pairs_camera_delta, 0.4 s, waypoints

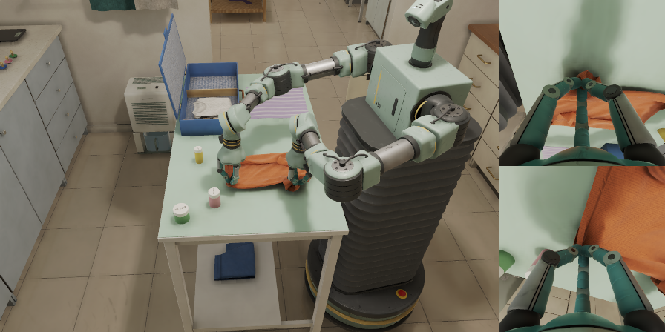R -65 48 1412, -4 80 60, 99 9 -5, 0, tips 0 -7 148, 4 3 146, -6 7 148. L 167 50 1387, 0 73 69, -72 48 -50, 2, tips 0 7 148, 8 -5 149, -10 -6 148. Base. Camera 1855, -1 -75 -66

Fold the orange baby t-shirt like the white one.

R: position x=+0 y=-8 z=+3 rotation rx=-3.9 ry=+0.2 rz=-0.2 thumb thumb_x=+0 thumb_y=+11 thumb_z=-6 index index_x=-8 index_y=-5 index_z=-5 middle middle_x=+12 middle_y=-10 middle_z=-8 | L: position x=-1 y=-19 z=+8 rotation rx=-3.9 ry=-0.1 rz=-0.4 grip=-2 thumb thumb_x=+0 thumb_y=-11 thumb_z=-6 index index_x=-15 index_y=+9 index_z=-9 middle middle_x=+14 middle_y=+8 middle_z=-8 | base forward=+0 left=+0 turn_left=+0.0
